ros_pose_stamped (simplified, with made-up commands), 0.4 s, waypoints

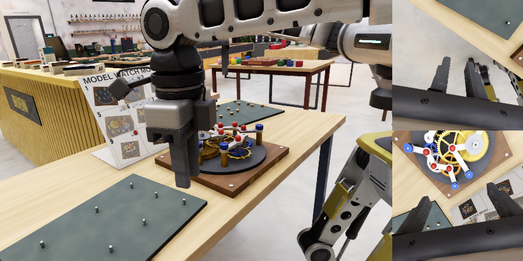R 466 -153 251, 0 0 -100, 93 36 0, 90. L 528 264 167, 0 0 -100, -40 -92 0, 24. Base. Camera 506 600 363, 1 -93 -36, -100 1 -7
right_pose: {position: {x: 0.4656, y: -0.1529, z: 0.2512}, orientation: {x: -0.564, y: -0.826, z: 0.000, w: 0.001}}
right_gripper: {position: 0.0903}
left_pose: {position: {x: 0.5283, y: 0.2643, z: 0.1672}, orientation: {x: 0.979, y: -0.204, z: 0.000, w: 0.002}}
left_gripper: {position: 0.0243}
base: {forward: 0.0000, left: 0.0000, turn_left: 0.000}

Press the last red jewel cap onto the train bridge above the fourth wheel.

finished: true
